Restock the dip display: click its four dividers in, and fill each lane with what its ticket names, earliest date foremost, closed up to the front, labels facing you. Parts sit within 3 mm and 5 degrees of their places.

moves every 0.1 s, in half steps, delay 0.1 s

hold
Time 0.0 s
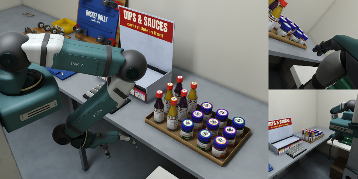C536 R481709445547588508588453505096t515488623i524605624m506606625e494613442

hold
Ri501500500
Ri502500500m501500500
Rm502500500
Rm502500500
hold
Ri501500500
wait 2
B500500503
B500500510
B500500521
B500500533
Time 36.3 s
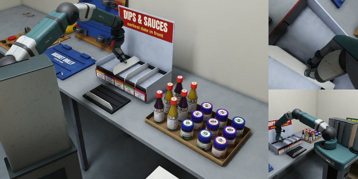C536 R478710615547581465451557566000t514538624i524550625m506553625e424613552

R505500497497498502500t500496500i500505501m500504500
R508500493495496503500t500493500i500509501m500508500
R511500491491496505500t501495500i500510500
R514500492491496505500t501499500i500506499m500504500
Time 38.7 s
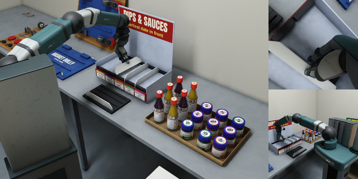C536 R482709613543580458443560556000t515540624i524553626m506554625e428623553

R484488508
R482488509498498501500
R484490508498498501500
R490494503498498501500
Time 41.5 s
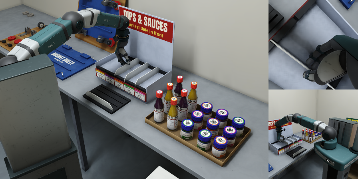C536 R482711612544580459443560556013t515533625i524561625m506561625e428623553

hold
R500500500
hold
hold
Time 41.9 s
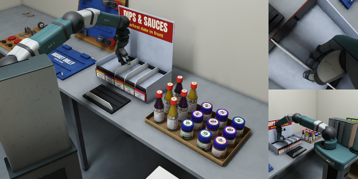C536 R483711612544580459443560556013t515533625i524561625m506561625e428623553

hold
R500482500
R500466500
R501462497
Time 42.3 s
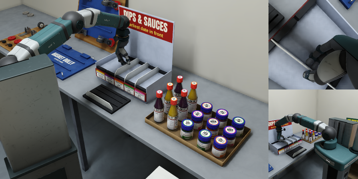C536 R483709612544580459443560556013t515533625i524561625m506561625e428622553

R506468494498502501500
R513482490498504501500
R515500486500504500500
R513512490
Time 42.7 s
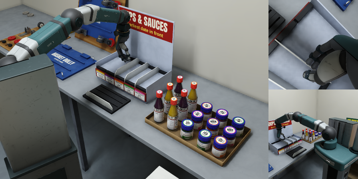C536 R484703610543580458443560556013t515533625i524561625m506561625e428619551

R505516497
R500522500
R498524501
R499526498i500501501
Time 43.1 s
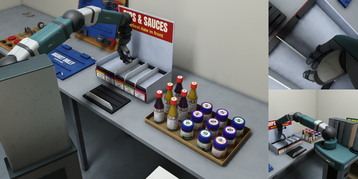C536 R485706609542580457444560557012t515533625i524560625m506559624e429621551

R502530499m501504502
R503530498i501506503m501507504
R507528496i501510504m501510505
R506528494i502513504m501513506
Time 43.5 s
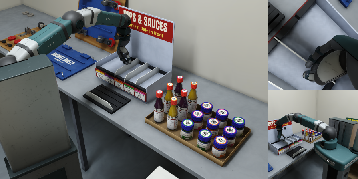C536 R484708610543580458444560557004t515533624i522552622m506552621e429622552

Ri502516505m501515507
Ri503518505m502517507
Ri503520505m502519508
R508524493t500499500i503522505m502521508
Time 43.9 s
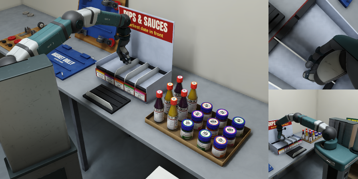C536 R484708610543580458444560557005t515533624i522552623m506553621e429622552

R508504493i503524505m502523508
R504482491498504501500i503524504m502523507
R485476472503522498500i503521503m501520506
R460474449510540494500
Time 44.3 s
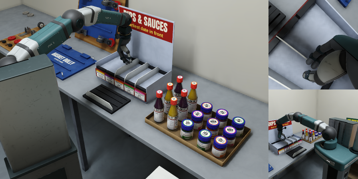C536 R486705609542580458445560558018t515532625i524565626m507565627e429619551

R440478424515554491500i501507500m500507501
R431486406523566491500i499493499m499493498
R427496395525574492500i498486498m499486496
R424504390527576495500i498487498m499487496
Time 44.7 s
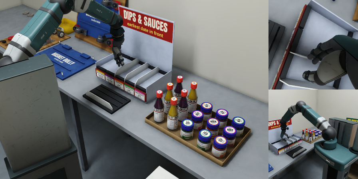C536 R474701594530583453475554580029t515532624i525576627m507576629e422593540

R424512390530576496500i499492499m500492498
R425520391532574499500m500497499
R430530397532572502500i500498500
R437542405533568504500
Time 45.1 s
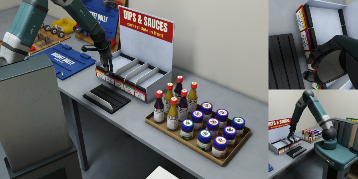C536 R458703571509592463526534591016t515532625i524563626m506562626e412575524

R452550424530558503500
R469554449525546503500
R486542473515528502500
R497520490505512501500
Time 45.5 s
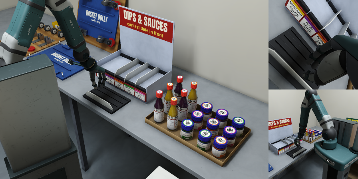C536 R446713556495599484563515576015t515532625i524562626m506562625e413573521

hold
hold
R500530500
R499558503
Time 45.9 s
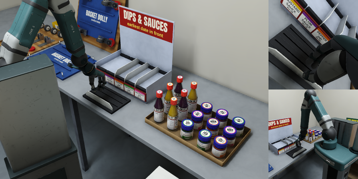C536 R446716555494599487567514573015t515532625i524562626m506562625e415575522

R499560503
R500544500
R499524498
hold
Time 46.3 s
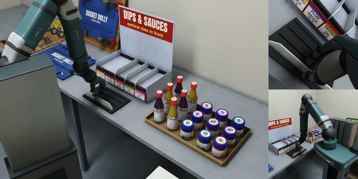C536 R446727555494599486566514573015t515532625i524562626m506562625e422583529

hold
hold
Rt500505500i500494500m500495500
hold
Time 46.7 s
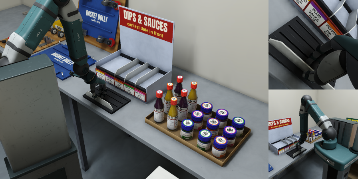C536 R446728555494599487566514573015t515532625i524561626m506562625e423584529

Rt500505500i500494500m500495500
Rt500505500i500494500m500495500
Rt500505500i500494500m500495500
Rt500505500i500497500m500495500
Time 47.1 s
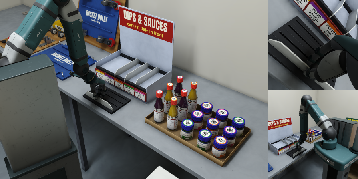C536 R446728555494599487566514573002t515538625i524554626m506555626e423584529

Rt500504498i499497498m500499499
Rt500508497i498495498m500498498
R500496500t501512495i499495497m499497497
R500468500i499496498
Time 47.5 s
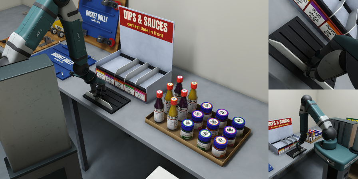C536 R446728555494599487567514573000t515537625i523551626m507553625e423584529

R499436503497496499500i499497498
R501408518490480499500i499497498
R506394541480460498500
R515406575473442498500
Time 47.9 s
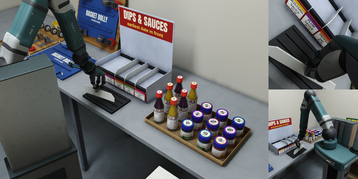C536 R446713558496598481559517579000t514538624i523550626m506554624e415575523

R523428603470432497500
R527452622470430497500
R527468629471430499500
R525480630472430500500
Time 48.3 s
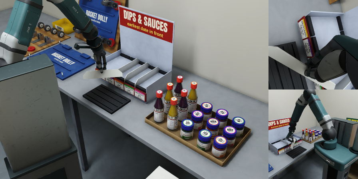C536 R452698579513592462516535592000t514538624i523550626m506554624e408572524

R525490630475432501500
R527500629477432500500
R527508626479434501500
R526518615480440503500
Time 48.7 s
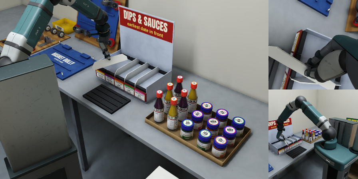C536 R458697606533584457470552580000t514538624i523550626m506554624e413587541

R524528600483446503500
R519536573488456503500
R513536544492468502500
R507522519498484501500
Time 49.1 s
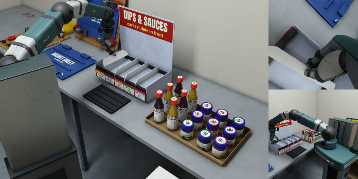C536 R463703625546580462443559557000t514538624i523550626m506554624e417614557

hold
R500498500502500499500
hold
R500500500502502499500
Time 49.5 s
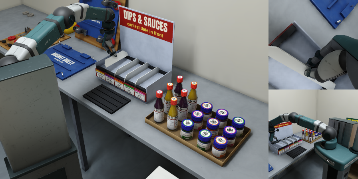C536 R464705626547580463440560554000t514538624i523550626m506554624e418620559

R502504503505508497500
R501506506511516495500
R500508504511518495500
R500508504511516495500
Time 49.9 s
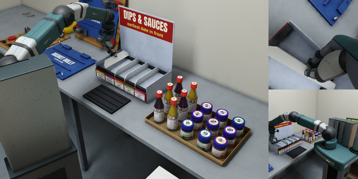C536 R464706627546581464446558561000t514538624i523550626m506554624e417618558

R502512503
R503514501
R502514499
R501510497
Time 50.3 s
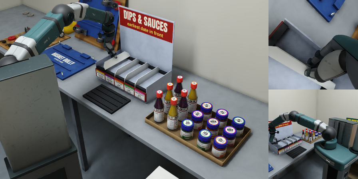C536 R464709628545582465450556566000t514538624i523550626m506554624e417616558

R501504497500502500500
hold
hold
Rt503511496m500496498
Rt502508497i500498499m500497498
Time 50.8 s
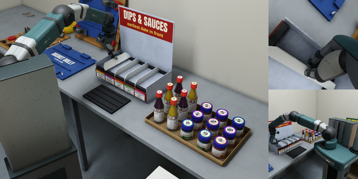C536 R464710627545582464451556567000t514538624i523550626m506554624e418617558

R500500500t501503499i500499500m500499499
R500502500500498500500t500499500i500501500m500501500
R502502499498498501500t500497500i500504501m500503500
R505500497497498502500t500496500i499506501m500505500
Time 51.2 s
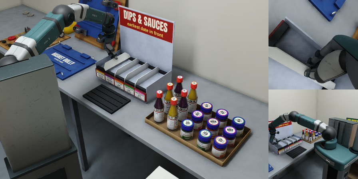C536 R464710627545582464450556566001t514536624i523550626m506555624e418617558

R509498495493496504500t501494500i501513500m500506501
R512498493491494505500t501496500i500510499m500504501
R511498491491496505500t501500500i501510500
R509498492493496504500i501503500
